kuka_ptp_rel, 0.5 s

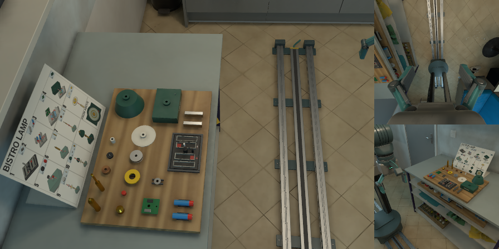R joints -1 109 107 152 0 -109 1, 731 6 386, 0 0 -100, 0 -100 0, 96. Torso joints 707. Base. Camera -35 397 1218, 52 13 -85, 12 -99 -8

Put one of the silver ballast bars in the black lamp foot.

PTP_REL {A1 0.20, A2 -0.24, A3 1.4, A4 1.3, A5 0.11, A6 0.09, A7 -0.16}
SET_base({forward 21.5, left 0.0, turn_left 0.01})
